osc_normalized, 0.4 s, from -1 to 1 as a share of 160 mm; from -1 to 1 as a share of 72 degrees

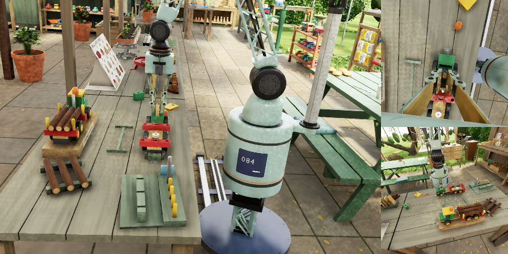R 146 -447 113, 0 0 -100, -36 93 0, 18. Base. Camera 1509 122 667, -88 -26 -40, -32 95 7

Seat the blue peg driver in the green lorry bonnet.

[0.000, 0.000, 0.000, 0.005, 0.003, 0.000, 0.64, 0.000, 0.000, 0.000]
